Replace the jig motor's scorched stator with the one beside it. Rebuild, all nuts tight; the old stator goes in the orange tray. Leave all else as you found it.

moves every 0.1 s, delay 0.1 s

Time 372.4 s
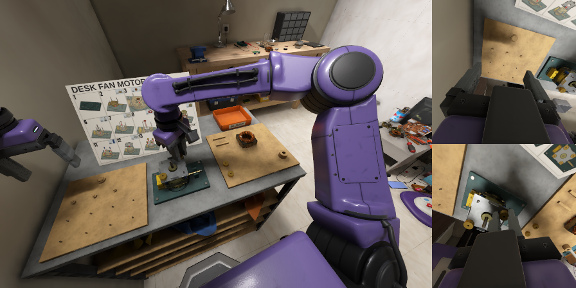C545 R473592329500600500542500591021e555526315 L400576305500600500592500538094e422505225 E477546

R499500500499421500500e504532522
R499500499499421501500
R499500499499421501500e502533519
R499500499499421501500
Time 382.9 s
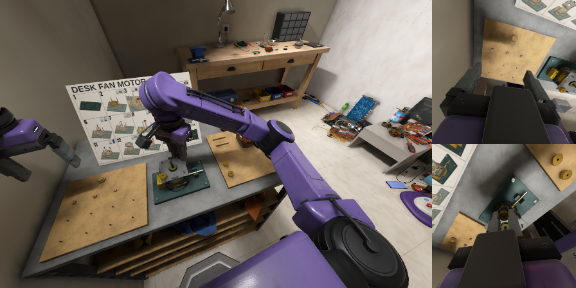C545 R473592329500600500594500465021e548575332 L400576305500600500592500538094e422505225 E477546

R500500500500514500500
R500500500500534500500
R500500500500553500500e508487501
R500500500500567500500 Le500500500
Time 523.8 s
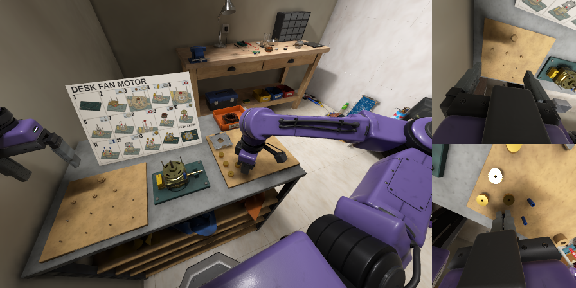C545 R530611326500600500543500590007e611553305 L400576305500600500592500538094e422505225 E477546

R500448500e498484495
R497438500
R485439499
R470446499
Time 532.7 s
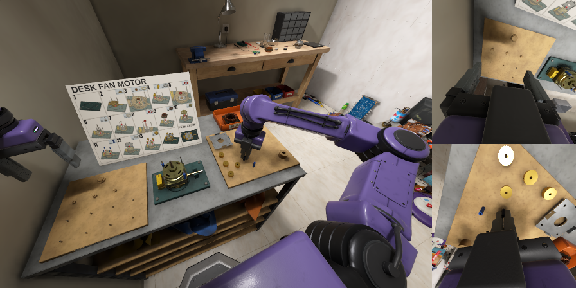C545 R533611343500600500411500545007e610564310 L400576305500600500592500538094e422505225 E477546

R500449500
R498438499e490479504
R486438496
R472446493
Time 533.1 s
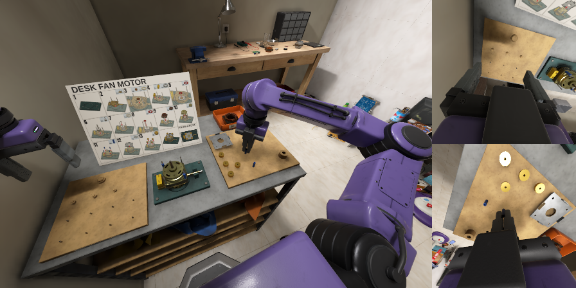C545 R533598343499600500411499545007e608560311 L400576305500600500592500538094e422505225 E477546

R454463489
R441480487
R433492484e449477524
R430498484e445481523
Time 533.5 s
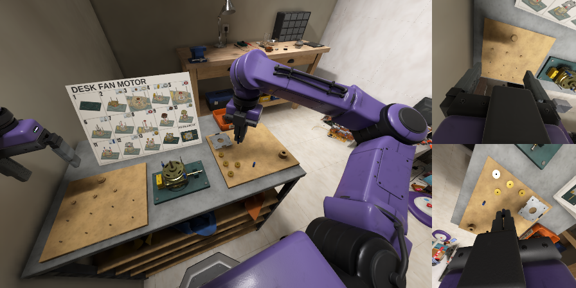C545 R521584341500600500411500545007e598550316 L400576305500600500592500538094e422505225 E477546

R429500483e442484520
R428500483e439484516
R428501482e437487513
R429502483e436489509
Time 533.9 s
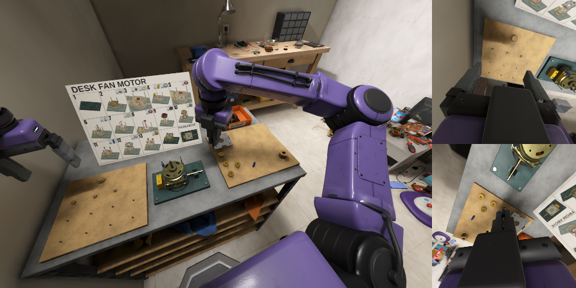C545 R499583336501600500411501545007e580543322 L400576305500600500592500538094e422505225 E477546

R437505485e443494506
R448508487501499501500e452499504
R466512491
R482514496
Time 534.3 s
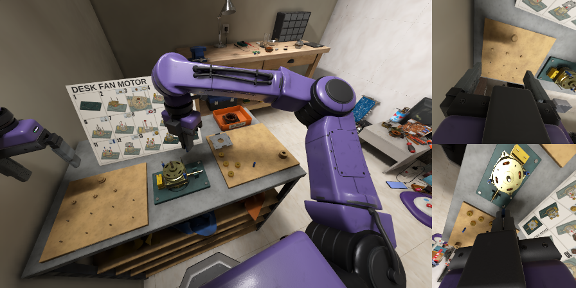C545 R481584332501600500410501545007e562541325 L400576305500600500592500538094e423505225 E477546

R493511499500500501500
hold
hold
R500501500
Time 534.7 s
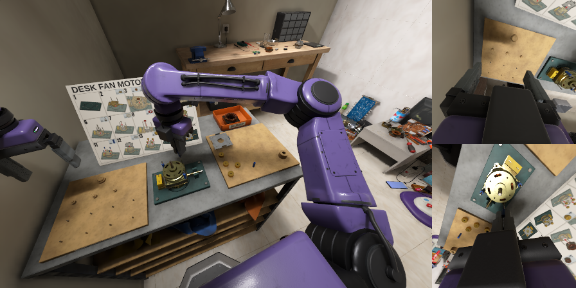C545 R474588330500600500410500544007e557542326 L400576305500600500592500538094e422505225 E477546

hold
hold
R500502500
R500503500
R500504500
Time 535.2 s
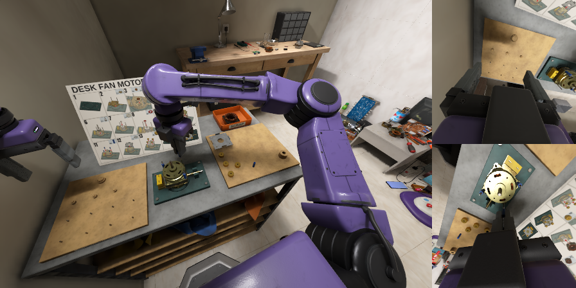C545 R474588330500600500410500544007e558542326 L400576305500600500592500538094e422505225 E477546

R500504500
R500505500
R500505500
hold
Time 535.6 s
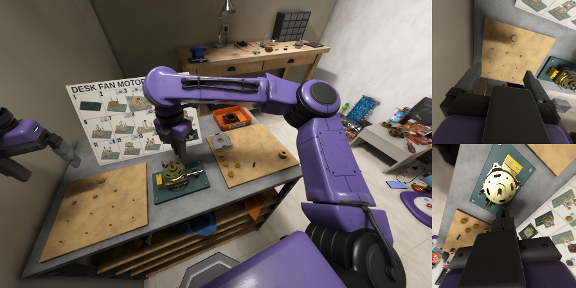C545 R474590330500600500410500544007e558543326 L400576305500600500592500538094e422505225 E477546

hold
hold
hold
R500507500
R500515500
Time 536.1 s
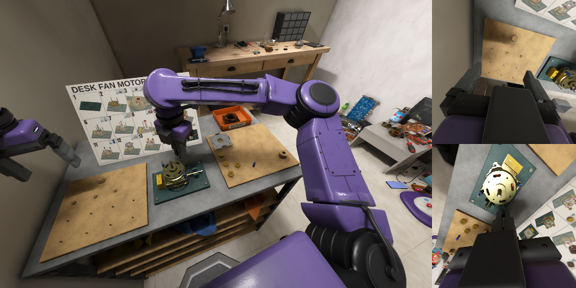C545 R474590330500600500410500544007e558543326 L400576305500600500592500538094e422505225 E477546

R500521500
R500522500
R500518500
R500513499
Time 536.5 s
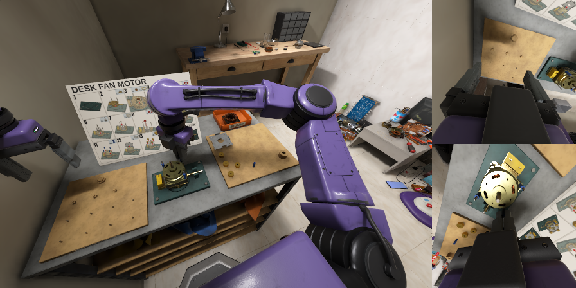C545 R474596330500600500410500544007e558546327 L400576305500600500592500538094e422505225 E477546

R500508500
hold
hold
hold
R500501500500500500511
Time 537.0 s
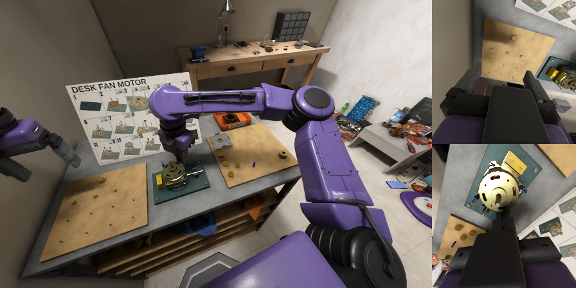C545 R474599330500600500410500544007e558547328 L400576305500600500592500538094e422505225 E477546

hold
R500499500
R500489500e499497499
R501476500e499490496
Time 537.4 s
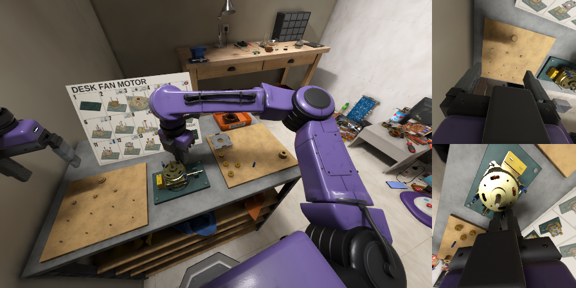C545 R474599330500600500410500544018e558547328 L400576305500600500592500538094e422505225 E477546

R504461499e502482492
R511454499e507479490
R529463500e525484491
R547477502e544494493
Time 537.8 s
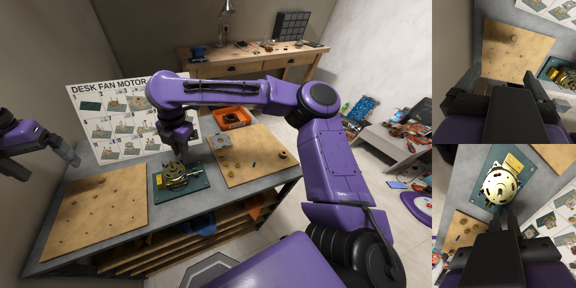C545 R475591330500600500410500544018e559543326 L400576305500600500592500538094e422505225 E477546

R563490503e558502492
R570496503e565509490
R572499502
R572500502
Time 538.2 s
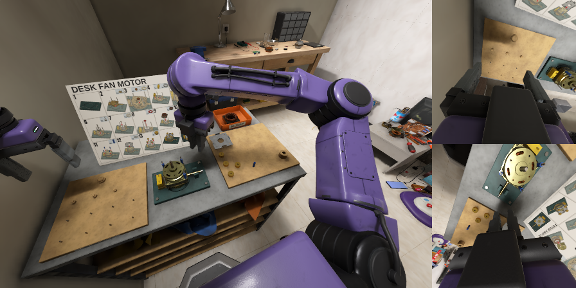C545 R492583331499600500410499544018e575542323 L400576305500600500592500538094e422505225 E477546

R572501502
R573501502
R573501502
R571504502
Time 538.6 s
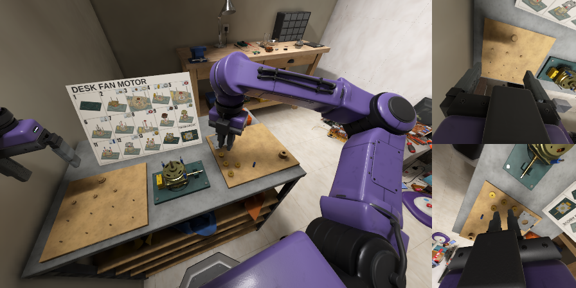C545 R514583332499600501410499544018e595547317 L400576305500600500592500538094e422505225 E477546

R563516502
R552531501
R535544501
R519548500
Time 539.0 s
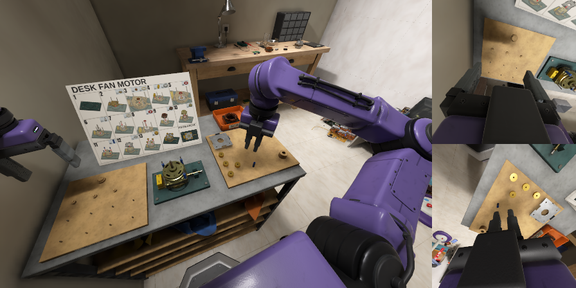C545 R534587332499600501410499544018e611557307 L400576305500600500592500538094e422505226 E477546

R508536500
R502521499
hold
hold
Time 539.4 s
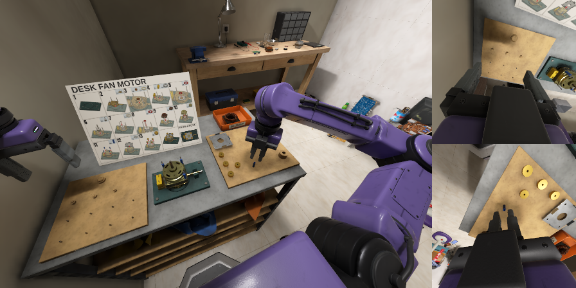C545 R539599332500600500410500544018e616563303 L400576305500600500592500538094e422505225 E477546

hold
hold
R500513500
R500525500
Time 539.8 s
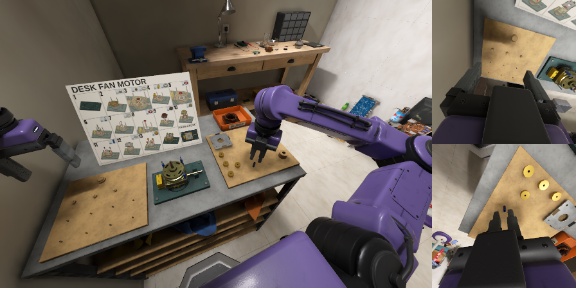C545 R539600332500600500410500544018e616564303 L400576305500600500592500538094e422505225 E477546

R500532500
R500531500
R500521500
hold
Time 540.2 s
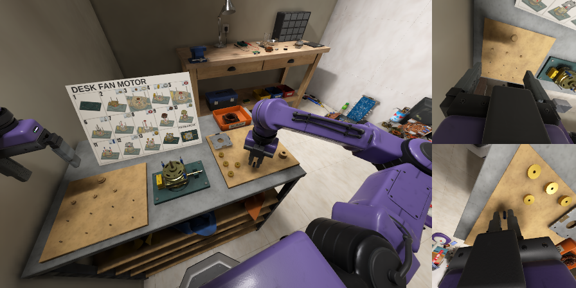C545 R539609332500600500410500544018e617566302 L400576305500600500592500538094e422505225 E477546

R500504500
hold
hold
hold
R500500500500500500482
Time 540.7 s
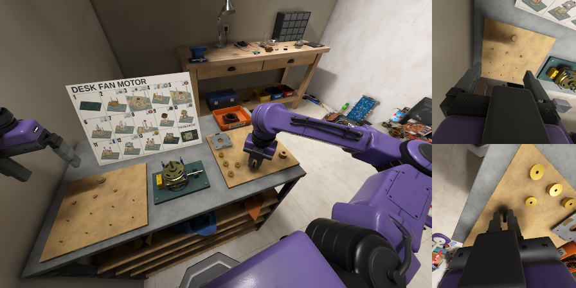C545 R539611332500600500410500544018e617567302 L400576305500600500592500538094e422505225 E477546

hold
hold
hold
R500497500
R500484500
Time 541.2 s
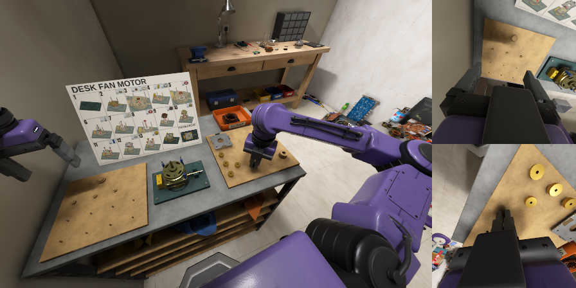C545 R539611332500600500410500544007e617567302 L400576305500600500592500538094e422505225 E477546

R500468500
R500451500e495488505
R498440499e490483509
R488439496
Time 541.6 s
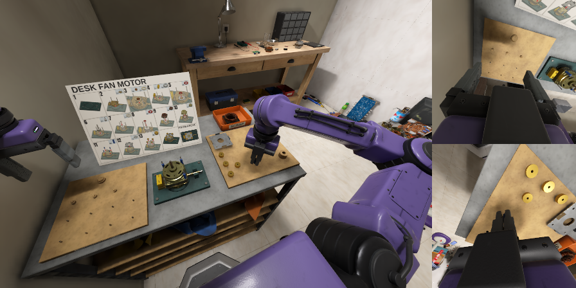C545 R539603332500600500410500544007e616565302 L400576305500600500592500538094e422505225 E477546

R475445492
R459461486
R445478482
R437491479
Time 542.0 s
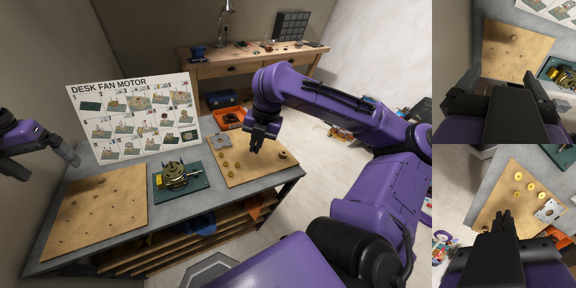C545 R535587331500600500410500544007e610556308 L400576305500600500592500538094e422505225 E477546

R433497478
R432500477e445475526
R432500477
R431501477
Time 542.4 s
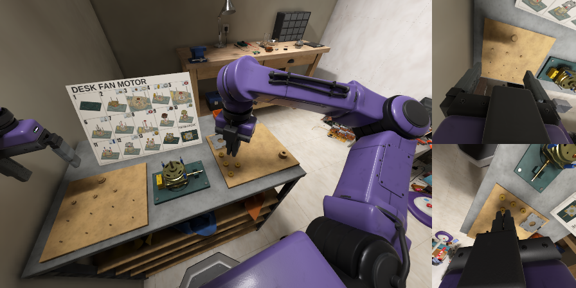C545 R516583325501600500410501544007e595545316 L400576305500600500592500538094e422505225 E477546

R431501477
R431501477e434484511
R431501477e433487507
R431501477e432490503
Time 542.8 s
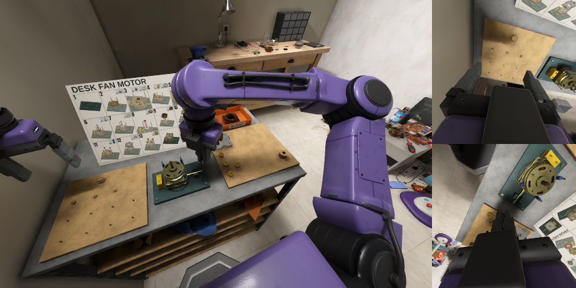C545 R495583318501600500410501544007e575538321 L400576305500600500592500538094e422505225 E477546

R433501477e433492498
R440505480e441496496
R451509483e452501496
R468512490
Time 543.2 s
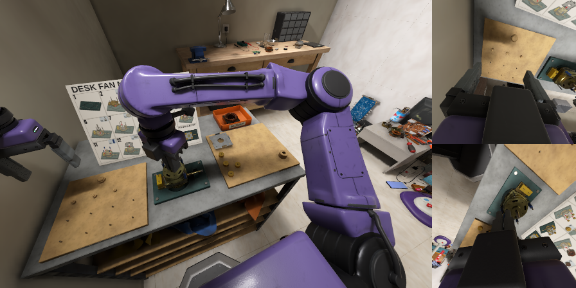C545 R471583310501600500410501544007e554535322 L400576305500600500592500538094e423505225 E477546

R483513495
R494510498
hold
hold
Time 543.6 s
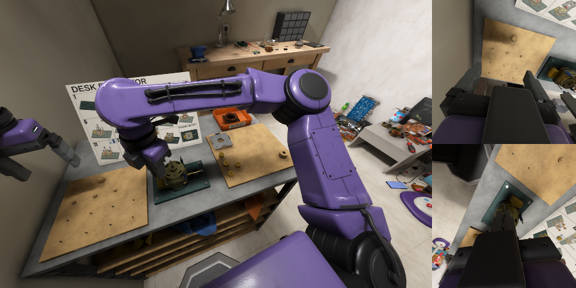C545 R464587308500600500410500544007e546536322 L400576305500600500592500539094e423505225 E477546

R500501500
hold
hold
R500501501
R500503501
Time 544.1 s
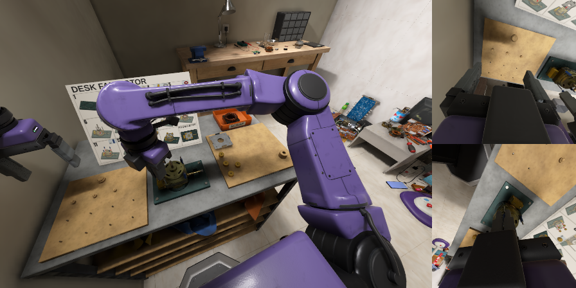C545 R463588308500600500410500544007e546537322 L400576305500600500592500538094e422505225 E477546

R499504501
R500505501
R500504500
R500504500
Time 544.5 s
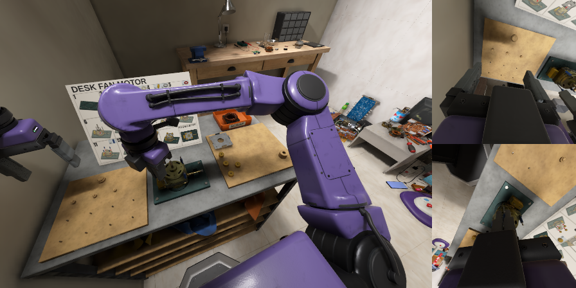C545 R463589308500600500410500544007e546537322 L400576305500600500592500538094e422505225 E477546

hold
R500502500
hold
hold
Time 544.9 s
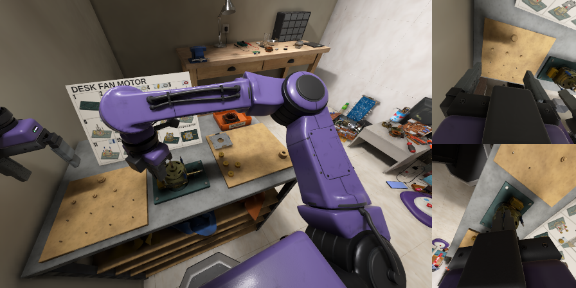C545 R463590308500600500410500544007e546537322 L400576305500600500592500538094e422505225 E477546

hold
R500508500
R500515500
R500521500
R500522500
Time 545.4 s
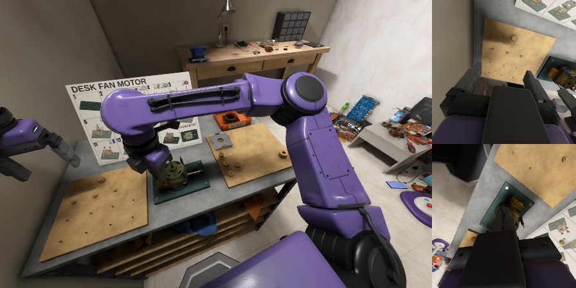C545 R463591308500600500410500544007e546538323 L400576305500600500592500538094e422505225 E477546

R500518500e499511506
R500514500
R500508500
hold
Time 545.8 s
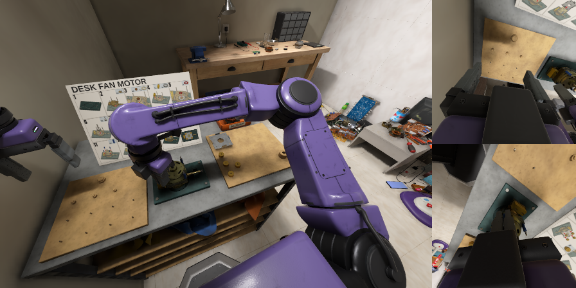C545 R463597308500600500410500544007e546541324 L400576305500600500592500538094e422505225 E477546

hold
hold
R500501500500500500511
hold
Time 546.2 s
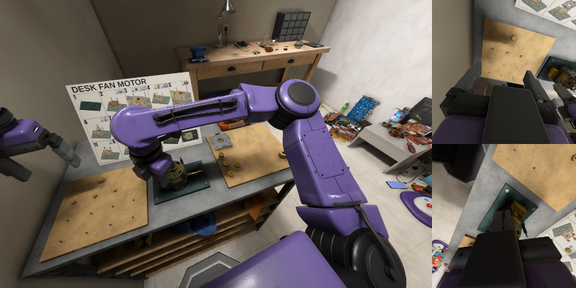C545 R463599308500600500410500544008e545542325 L400576305500600500592500538094e422505225 E477546

hold
hold
R500494500
R500481500
R502466503500502500500
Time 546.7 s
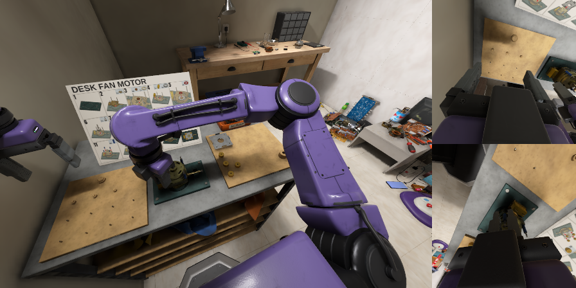C545 R463598308500600500410500544018e545542324 L400576305500600500592500538094e422505225 E477546

R506455507500505500500e508479490
R516458519500510500500
R528471535500514500500
R538485550500517500500
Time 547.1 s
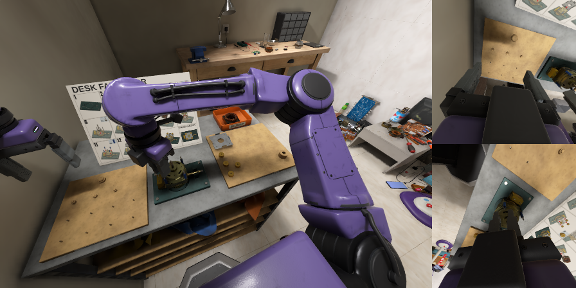C545 R466586312500600501413500550018e548536322 L400576305500600500592500538094e423505226 E477546

R544495558499519500500e543505505
R546498560499519500500e542509505
R547500560500520499500e540511503
R547500560500520499500e536510501
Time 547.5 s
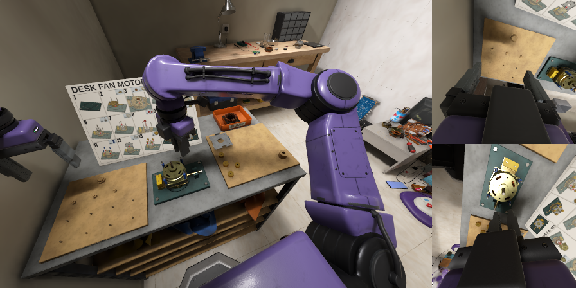C545 R479583329499600500425500566018e561536323 L400576305500600500592500538094e422505225 E477546

R547500561500520499500e533510500
R547500561500520499500e529509499
R547501561501519499500e525509499
R546505559501520499500e522511500
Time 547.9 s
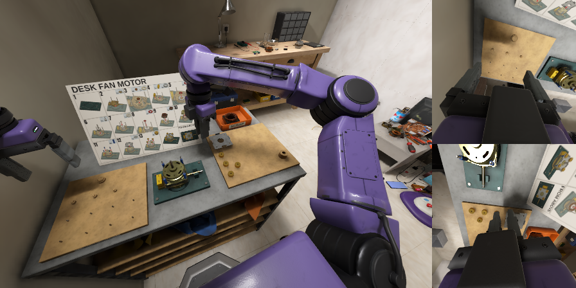C545 R494583348500600499441501581018e572540323 L400576305500600500592500538094e422505225 E477546

R544513557501520500500
R536525546500518500500
R524539531500515500500
R512539516501510499500
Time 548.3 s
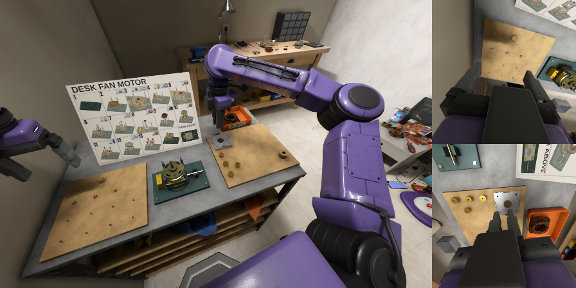C545 R507588365500600499459500591018e578544323 L400576305500600500592500538094e422505225 E477546

R505528506
hold
hold
R500501500
